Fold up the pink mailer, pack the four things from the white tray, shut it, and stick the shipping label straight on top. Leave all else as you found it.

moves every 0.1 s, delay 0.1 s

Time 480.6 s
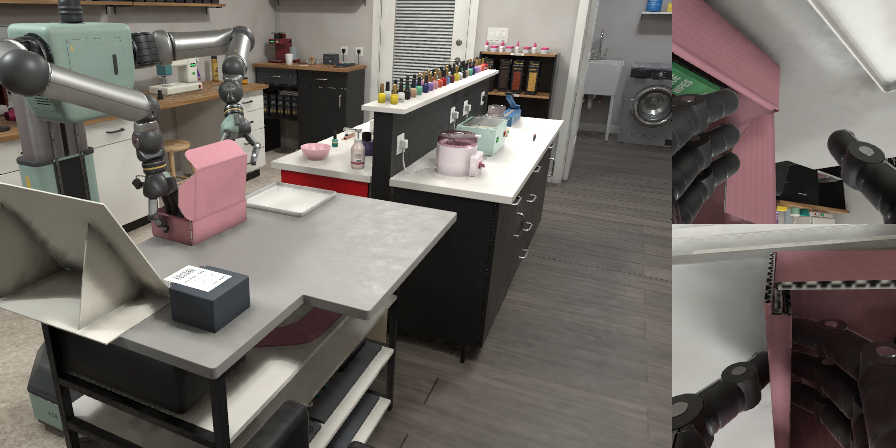C521 R389641597516598492545500589004t500487644i523510646m500508646r477507645e334538554 L427614661518582445595500530056t500538645i523464647m500464646r477464647e413531772

L489506493508488505500t500493500i500507500m500507500r500507500
L487506490509486505500t500490500i500510500m500510500r500510500
L487505490509486504500t500488500i500512500m500512500r500511500
L487505491510486504500t500498500i500501500m500501500r500501500e513487452
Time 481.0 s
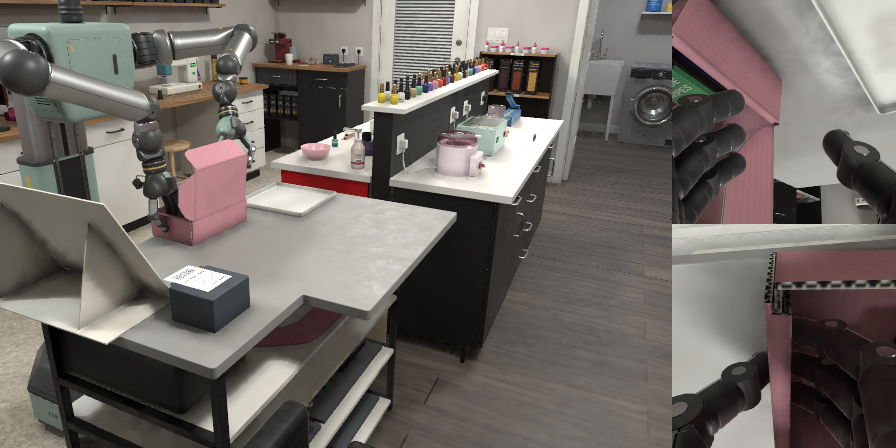C521 R389641597516598492545500589004t500487644i523510646m500508646r477507645e334538554 L423617658521589459588502548039t500530645i523472647m500473647r477473647e419527757

L488506492510486505500t500493498i500503499m500503499r500504499e510488453
L487506492509485505500t500499500i500501500m500501500r500502500e507491453
L487507492509485505500t500496500i500505500m500505500r500505500e504493454
L488507491509486505500t500497501
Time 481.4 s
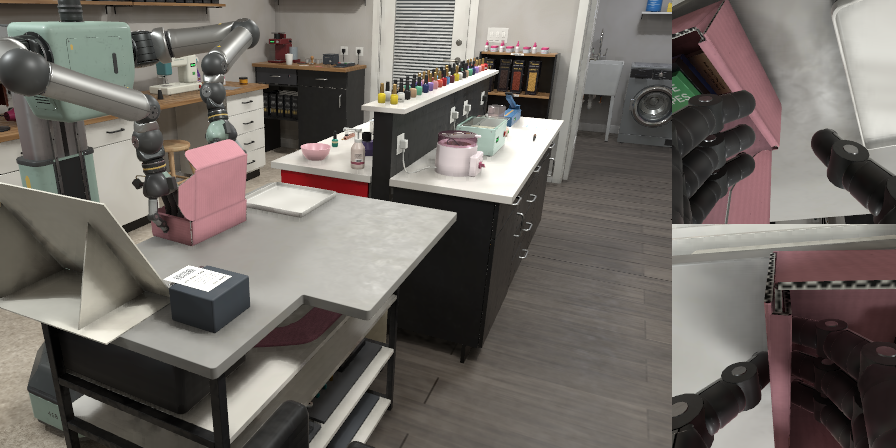C521 R389641597516598492545500589004t500487644i523510646m500508646r477507645e334537554 L418620655521595476575500566033t500526644i523475646m500475646r477476646e422523737

L489508490508486505500t500499500i500501500m500501500r500501500
Ri500488495m500488495 L490512488506485506500t500492498i500504499m500504499r500505499
L492516485504485507500t500499500i500501500m500501500r500501500
L494519486503487506500t500497500i500502500r500502500
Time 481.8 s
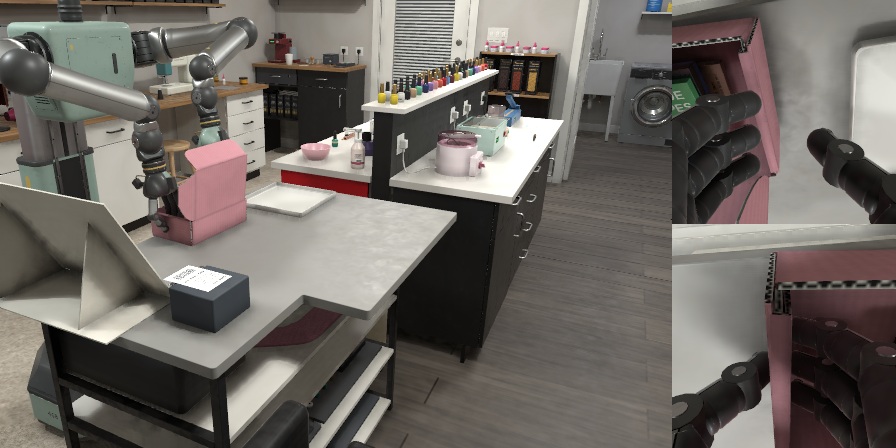C521 R389641597516598492545500589004t500487644i523510646m500508646r477507645e334537554 L414624651517598489561499579026t500522644i523478646m500478646r477479646e422525721

L496521490502490505500t500493498i500504499m500504499r500504499
L498522494501494503500t500500501i500500501m500500501r500501500
L499524498t500502501i500500501m500500501r500499501
L500524500i500499501m500499501r500498501
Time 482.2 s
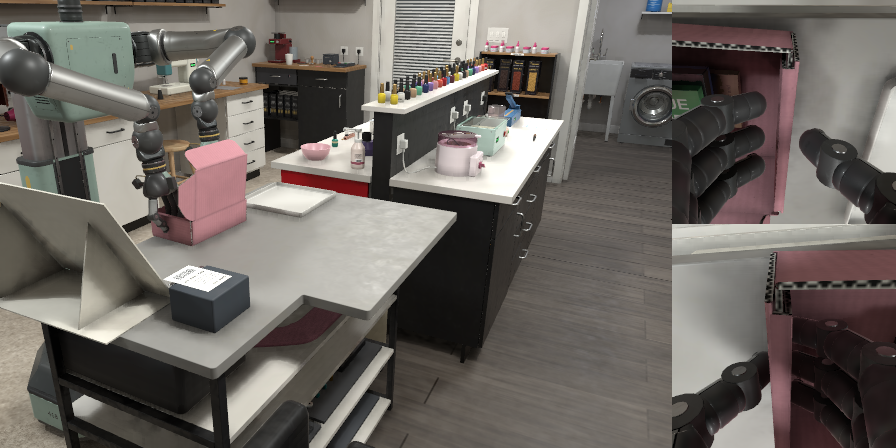C521 R389641597516598492545500589004t500487644i523510646m500508646r477507645e334537554 L412635647512599493551500586023t500520644i523479647m500479647r477481646e422532715

L499523501e500513497
L499514501e500507496
hold
hold
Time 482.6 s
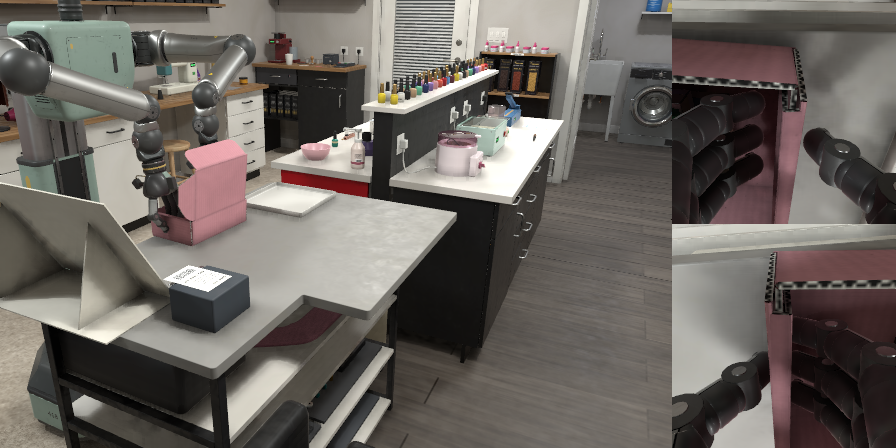C521 R389641597516598492545500589004t500487644i523510646m500508646r477507645e334537554 L412642647512599493551500586025t500522645i523479647m500479647r477480647e422536714

hold
hold
L500500500
L501499500
hold
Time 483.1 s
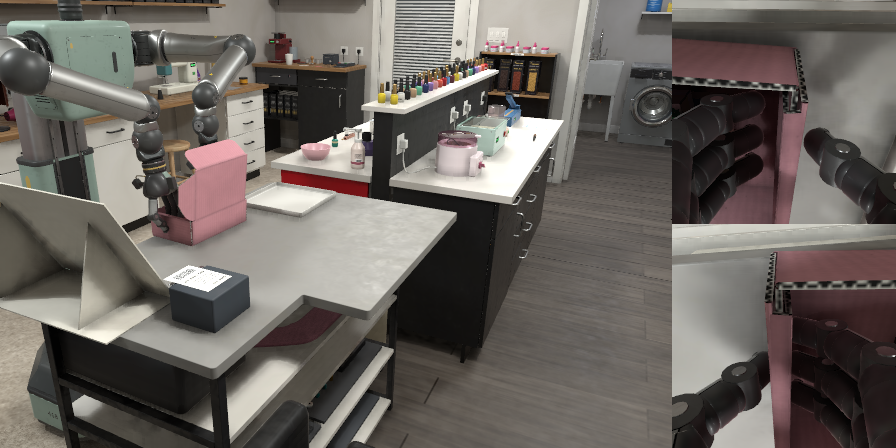C521 R389641597516598492545500589004t500487644i523510646m500508646r477507645e334537554 L412642647512599493551500586025t500522645i523479647m500479647r477480647e422536714

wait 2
Lt500496500i500504500m500504500r500504500
Lt500495500i500506500m500506500r500506500
Lt500495500
Lt500495500i500506500m500506500r500506500
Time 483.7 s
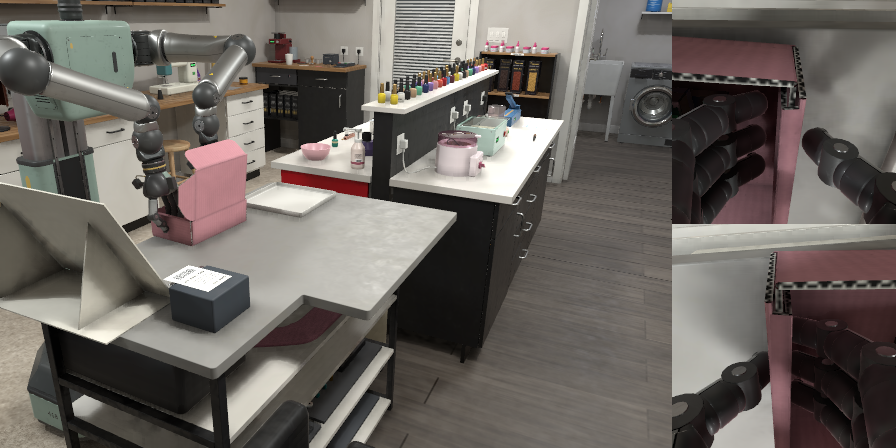C521 R389641597516598492545500589004t500487644i523510646m500508646r477507645e334537554 L413641647512599493551500586019t500519645i523483647m500483647r477483647e422536714

Lt500495500i500506500m500506500r500506500
Lt500495500i500506500m500506500r500506500
Lt500495500i500506500m500506500r500506500
Lt500495500i500501499m500502499r500501499
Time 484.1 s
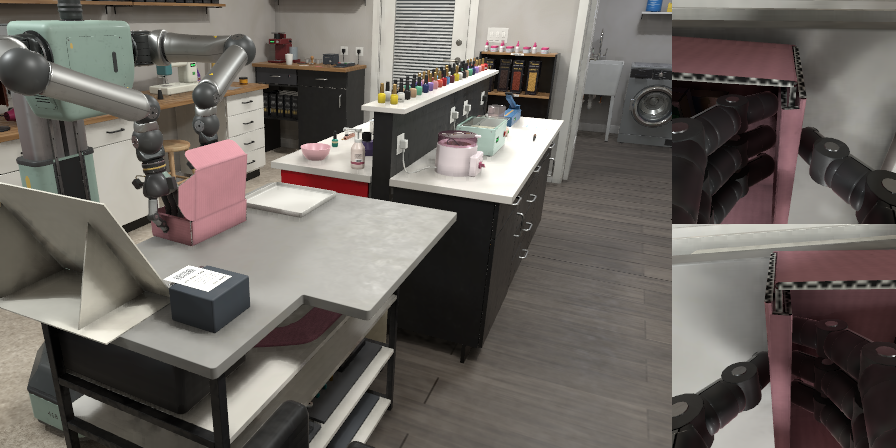C521 R389641597516598492545500589004t500487644i523510646m500508646r477507645e334537554 L413641647512599493551500586008t500514645i523488647m500489647r477489647e422536714

Lt500493497i500505498m500505498r500505498
Lt500485493i500509496m500508496r500508496
Lt500479488i500513494m500512494r500513494
hold
Lt500480489i500513495m500513495r500513495
R497504500
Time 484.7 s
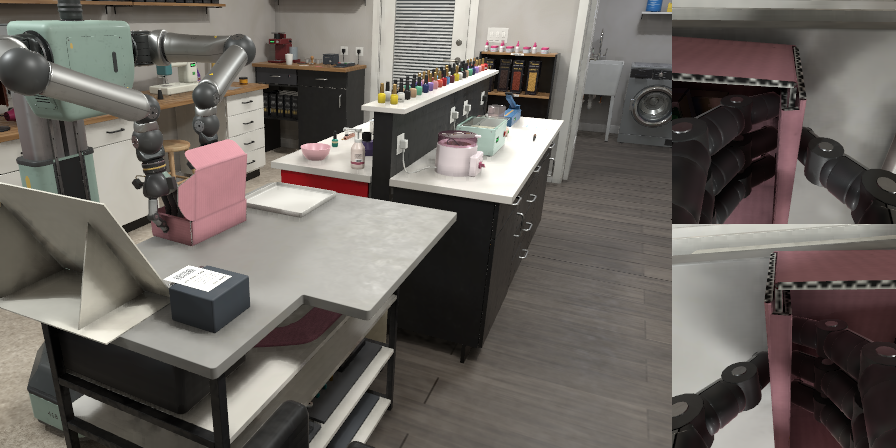C521 R389640597516598492545500589004t500487644i523510646m500508646r477507645e334537554 L413642647512599493551500586004t500512644i523490647m500490647r477491647e422536714

R497501500
R496500500500498501500 L498499501
R493500501500495500500 L495499502500499500500
R492500502500495500500 L493499503500498499500
L492499504500497499500
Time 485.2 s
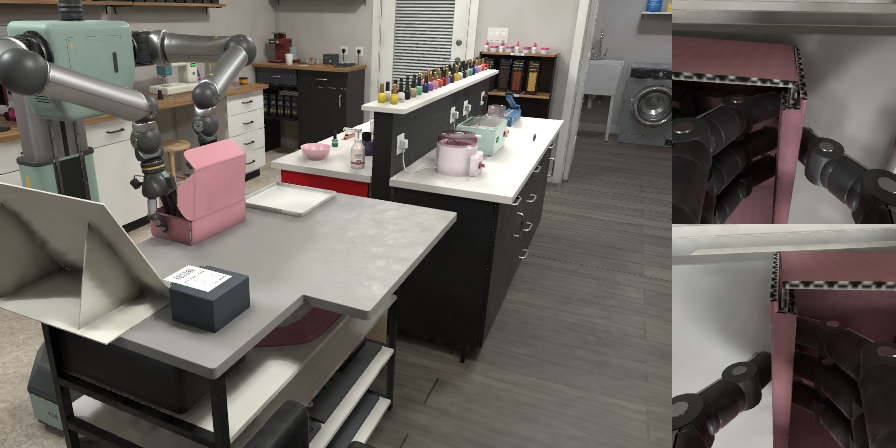C521 R387640597516598493541500591004t500487644i523511647m500508646r477507645e333537553 L411642647512599493550500587004t500512644i523491647m500490647r477491647e422536714

L493499504500497500500
L494500504500497500500
L495501503
L497503502
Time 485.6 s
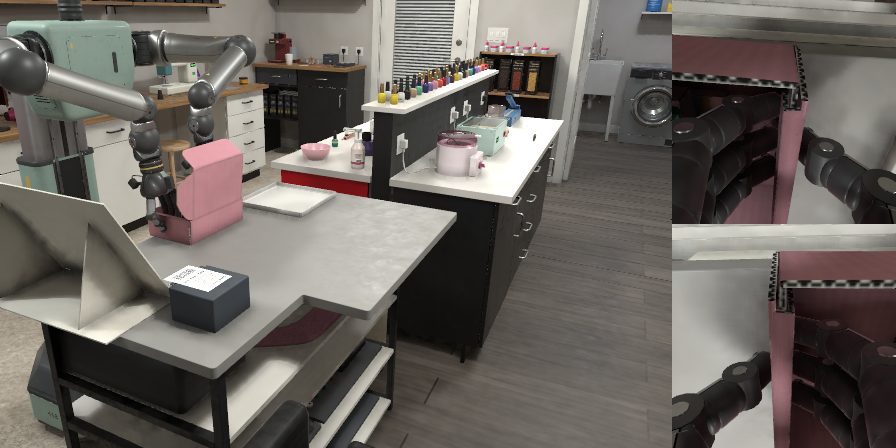C521 R387640597516599493541500591004t500487644i523510646m500509646r477507645e332537553 L409642648513599493546500589004t500512644i523491647m500491647r477491647e422536714

L498505501
L499507501
L499508501
L499508502
